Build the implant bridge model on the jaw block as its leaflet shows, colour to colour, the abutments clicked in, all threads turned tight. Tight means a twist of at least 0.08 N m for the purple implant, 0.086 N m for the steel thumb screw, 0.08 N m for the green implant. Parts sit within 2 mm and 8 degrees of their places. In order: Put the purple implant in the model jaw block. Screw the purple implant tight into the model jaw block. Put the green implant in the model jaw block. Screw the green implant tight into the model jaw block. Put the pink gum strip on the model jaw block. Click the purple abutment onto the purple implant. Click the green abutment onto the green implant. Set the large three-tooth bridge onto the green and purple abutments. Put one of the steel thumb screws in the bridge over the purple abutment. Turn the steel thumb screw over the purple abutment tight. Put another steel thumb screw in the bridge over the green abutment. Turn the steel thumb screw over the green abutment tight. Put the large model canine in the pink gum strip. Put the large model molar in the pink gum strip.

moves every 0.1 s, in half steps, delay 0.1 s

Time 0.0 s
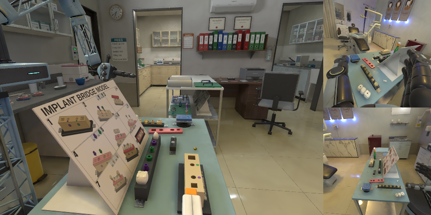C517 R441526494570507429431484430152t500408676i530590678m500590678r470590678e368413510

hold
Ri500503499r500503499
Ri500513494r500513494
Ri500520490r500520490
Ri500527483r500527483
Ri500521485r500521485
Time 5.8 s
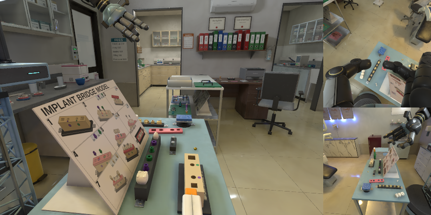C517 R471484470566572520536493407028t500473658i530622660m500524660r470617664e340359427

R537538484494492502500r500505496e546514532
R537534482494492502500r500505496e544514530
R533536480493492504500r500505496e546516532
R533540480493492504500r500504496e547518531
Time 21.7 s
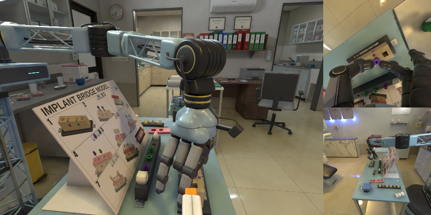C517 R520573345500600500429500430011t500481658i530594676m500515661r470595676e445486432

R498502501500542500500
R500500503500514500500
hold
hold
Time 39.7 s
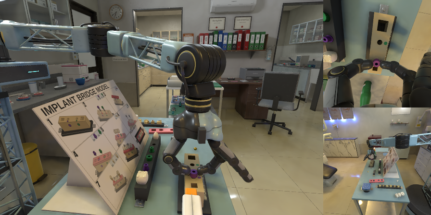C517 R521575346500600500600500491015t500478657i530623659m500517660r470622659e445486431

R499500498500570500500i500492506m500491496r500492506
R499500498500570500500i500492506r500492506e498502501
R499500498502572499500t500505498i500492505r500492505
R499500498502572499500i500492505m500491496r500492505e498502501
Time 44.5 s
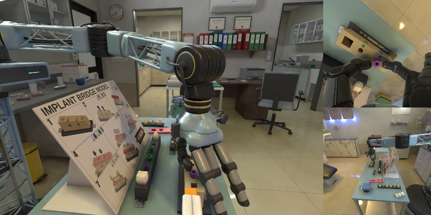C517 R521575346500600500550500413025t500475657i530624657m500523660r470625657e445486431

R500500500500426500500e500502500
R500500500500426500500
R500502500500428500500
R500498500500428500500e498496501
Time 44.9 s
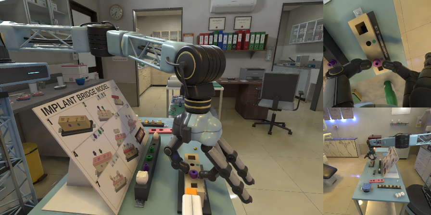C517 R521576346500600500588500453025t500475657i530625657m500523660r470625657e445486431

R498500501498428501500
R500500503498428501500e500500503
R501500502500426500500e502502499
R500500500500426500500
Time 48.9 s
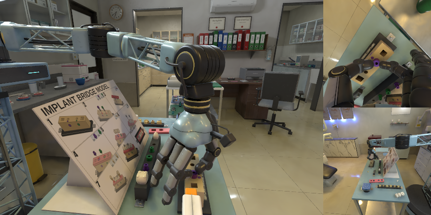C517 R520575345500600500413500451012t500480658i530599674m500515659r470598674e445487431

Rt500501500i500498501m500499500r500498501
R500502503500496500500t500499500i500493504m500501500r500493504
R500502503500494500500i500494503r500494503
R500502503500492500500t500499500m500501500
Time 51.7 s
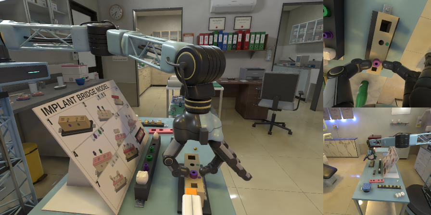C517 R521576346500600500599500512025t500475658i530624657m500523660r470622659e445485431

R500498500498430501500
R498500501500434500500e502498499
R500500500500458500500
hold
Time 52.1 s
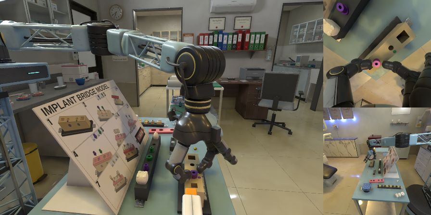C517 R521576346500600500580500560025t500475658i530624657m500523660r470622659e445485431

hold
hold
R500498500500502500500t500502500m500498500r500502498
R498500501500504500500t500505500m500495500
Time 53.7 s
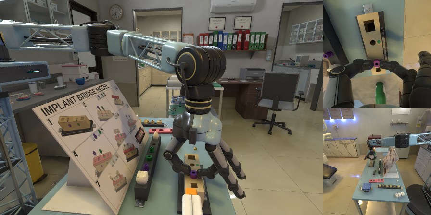C517 R521576346500600500589500454013t500480657i530612667m500516659r470607671e445486431

R499500498500572500500i500492505
R499500498500570500500t500506498i500492505m500490496r500499500e498502501
R497500500499570498500i500492505
R497500500499572498500i500493504r500498501e500502506
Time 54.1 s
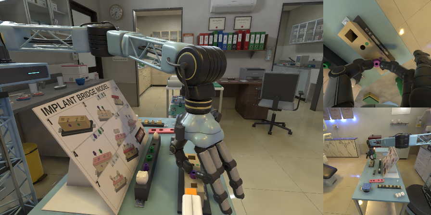C517 R521576345500600500558500419013t500480657i530603672m500516660r470608670e445486430

R497500500502572499500r500495503
R497502500502572499500t500505498i500498501r500494503e502506499
R497500500500572500500
R498500501500570500500m500490495r500496502e500508503
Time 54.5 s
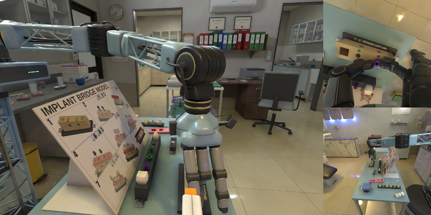C517 R521576345500600500508500400012t500480658i530597676m500516660r470603673e445486431

R498502501500570500500i500499500r500495502
R498502501500572500500
R498502501500572500500e498502504
R498500501500572500500i500499500r500498501
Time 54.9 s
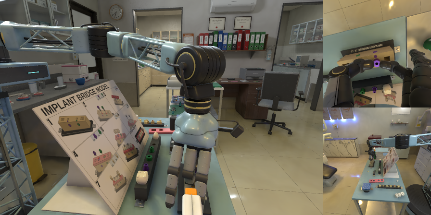C517 R521576345500600500455500411012t500480658i530596676m500516660r470597675e445487431

R497502503500572500500e498506507
R497502503500566500500
R498500501500540500500
R498500501500514500500
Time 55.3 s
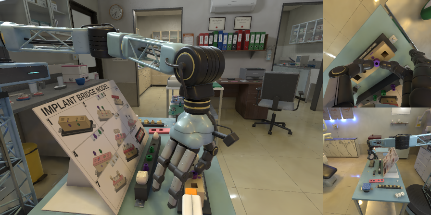C517 R520576345500600500416500445012t500480658i530595676m500516660r470595676e445488431

hold
hold
R500500500500500500500
hold
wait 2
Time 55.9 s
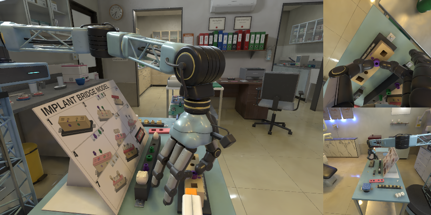C517 R520576345500600500413500452012t500480658i530595676m500516660r470595676e445487431

R498500501500496500500t500504498m500492496
R498502501500494500500t500502499m500496498
R498502501500494500500t500499500m500501500
R498500501500494500500
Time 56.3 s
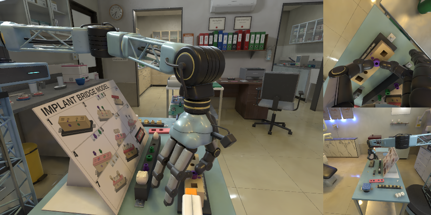C517 R520576345500600500414500449013t500480658i530595676m500516660r470595676e445487431

R500500503500490500500t500499500m500501500
R498502501500480500500t500499500m500501500
R500502500500458500500t500497500m500502500e500504500
R502500499500436500500t500494500i500507497m500506499r500507497
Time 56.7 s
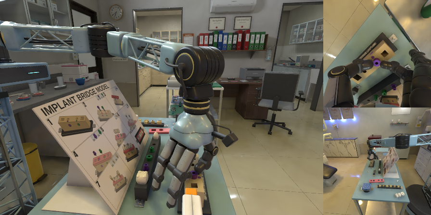C517 R520576346500600500421500439016t500478658i530595676m500518660r470595676e445487431

R502500499500426500500t500495500i500518490m500505500r500517491e500500497
R502498499500424500500t500498500i500520488r500520488
R499500498500424500500t500501500i500518488r500519487e498500501
R500500500500426500500i500513491r500512491
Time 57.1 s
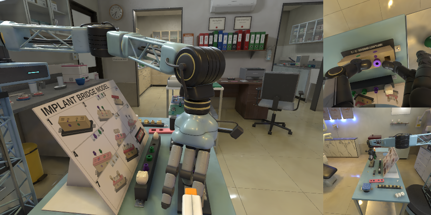C517 R520576346500600500465500406026t500474658i530613666m500523660r470613667e445487431

R500500500500426500500i500508493r500508493e500502500
R502500499500424500500i500504496r500504496
R502500499500424500500i500504497r500504497e498502501
R502498499500426500500i500505496r500503497
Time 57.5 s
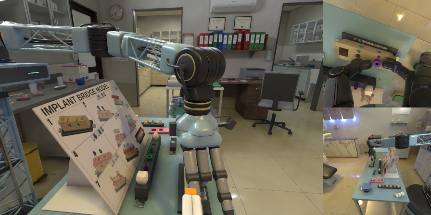C517 R521576345500600500521500402025t500475658i530620661m500523660r470620661e445487431

R500502500500426500500r500503497
R500500500500426500500e500498500
R498500501500426500500
R500502503500424500500r500501499e498500504
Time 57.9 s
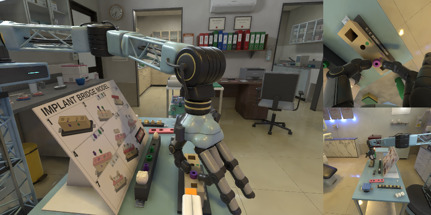C517 R521576345500600500570500428025t500475658i530625657m500523660r470624658e445486431

R501500502500424500500
R500502500500426500500e500504500
R500500500500426500500
R498500501498426501500
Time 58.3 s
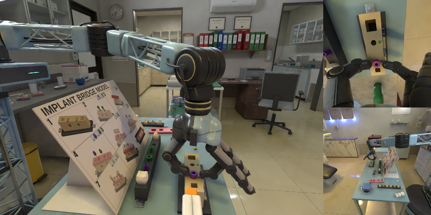C517 R521577346500600500597500478025t500475658i530625657m500523660r470625657e445486431

R500498500498424501500e500498500
R500500500500424500500
R500502500500426500500e500498500
R499500498500432500500
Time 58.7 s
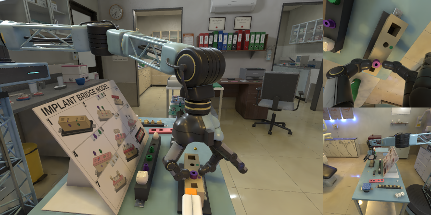C517 R521577346500600500594500534025t500475658i530625657m500523660r470625657e445485431

R500500500500456500500e498500501
hold
hold
hold
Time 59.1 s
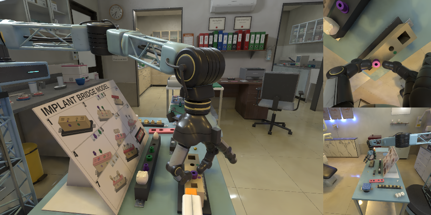C517 R521577346500600500582500558025t500475658i530625657m500523660r470625657e445485431

R499500498500502500500t500502500m500498500
R499498498500504500500t500505500m500495500
R500498500500508500500
R500500500500510500500t500504500m500495500
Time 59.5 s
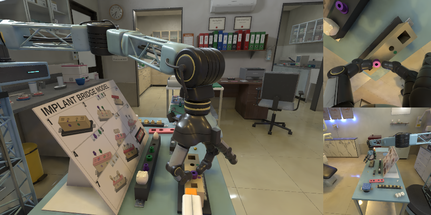C517 R521577346500600500583500556019t500478658i530625657m500520660r470625657e445485431

R500500500500514500500t500498500m500495500
R500500500500524500500m500498500
R500500500500544500500t500503498i500498502m500494497r500497503e502506499
R500500500500564500500t500509496i500495505m500488493r500493506
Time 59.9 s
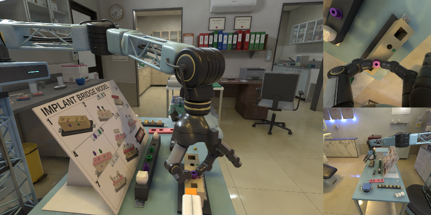C517 R521577346500600500591500542017t500477658i530625657m500517661r470625657e445484431

R499500498500574500500t500513493i500492506m500483489r500493506e502510499
R499498498500574500500t500511494i500492507r500492506
R500500500500574500500t500512494i500492506m500482490r500492506
R500498500500574500500i500492506r500492506e498500501
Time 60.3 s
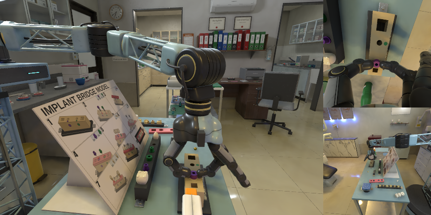C517 R521577346500600500599500489013t500479657i530616664m500516659r470616664e445486431

R499498498500574500500i500492505r500492505
R499500498500574500500i500492505r500492505e498504501
R499500498502574499500i500492505r500492505
R497500500502574499500i500492504r500492505e502504499
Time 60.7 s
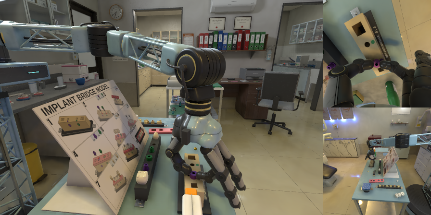C517 R521577345500600500578500438013t500480657i530606671m500516660r470606671e445486431

R498500501500574500500
R498500501500574500500e500508503
R498498501500574500500i500495502
R497498500500574500500e502504499
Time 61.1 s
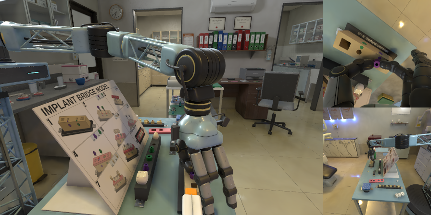C517 R521577345500600500533500406013t500480657i530599674m500516660r470599675e445487431

R497500500502574499500
R497498500502576499500e500502500
R498498501500576500500
R498500501500574500500
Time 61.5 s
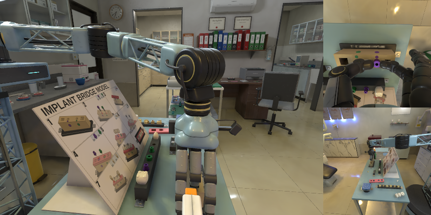C517 R521577345500600500477500403013t500480657i530595676m500516660r470599675e445487431

R497498503500574500500e500502503
R498498501500576500500
R500500500499576498500e500504506
R500500500502570499500
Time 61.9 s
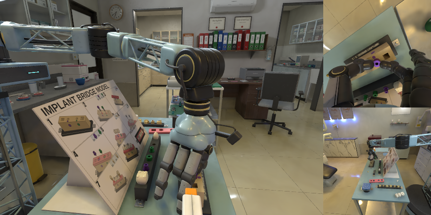C517 R520577346500600500429500430012t500481657i530595676m500516660r470599675e445487431

R498500501500542500500
R500500500500516500500
hold
hold
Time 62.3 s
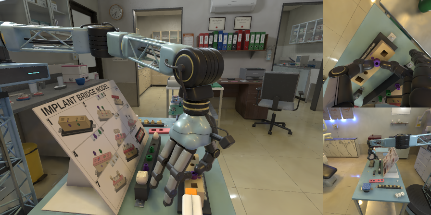C517 R520577346500600500413500451013t500480657i530595676m500516660r470599675e445487432

Rt500507497m500485492
Rt500503499m500494498
R500498500t500499500m500499500
Rm500501500
hold
Rt500499500m500500499
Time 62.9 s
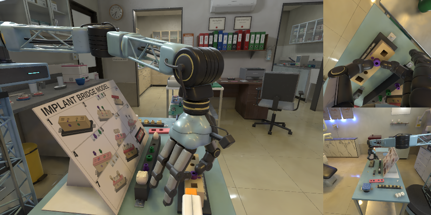C517 R520576346500600500413500451016t500479657i530595676m500518661r470599675e445487432

Rt500497500m500502499
Rt500493500i500510495m500507499r500508495
Rt500492501i500519489m500507499r500515491
Rt500496501i500520488m500504500r500516490
R499496498t500500501i500517488r500513490
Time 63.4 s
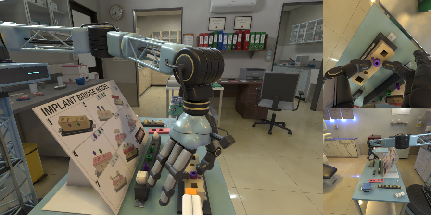C517 R520577346500600500413500451029t500473658i530608669m500524660r470610669e445487432

R497482500i500511492m500499500r500508494e498494507
R497468503500496500500i500508494r500505496e499488508
R492470509499482498500t500501500e498484520
R485482513499464498500r500505496e496488530
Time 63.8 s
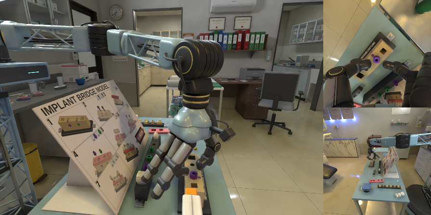C517 R520572346500600500414500448028t500473658i530624658m500524660r470619662e445485433

R479488518497448497500r500505496e496486538
R476488521497438497500e494490542
R474488522496432495500e492488546
R474492522495430497500e491488545
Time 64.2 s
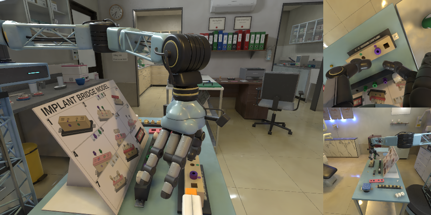C517 R515569350504600499442501419027t500474658i530624657m500524660r470624658e444482441

R476496521495430497500e491488539
R476498521494430500500i500500499e490492538
R476498521494432500500e492498533
R477496520496432501500i500501499e492498528
